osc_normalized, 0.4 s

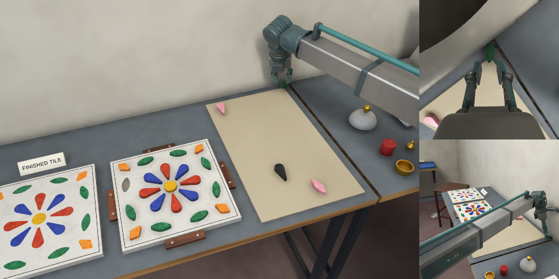R 886 101 58, 17 -30 -94, -70 -71 10, 31. Base. Camera 69 776 780, 65 -30 -70, -46 -89 -4

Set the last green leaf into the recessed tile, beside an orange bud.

[0.012, -0.015, -0.006, 0.000, 0.000, -0.010, 0.35, 0.000, 0.000, 0.000]
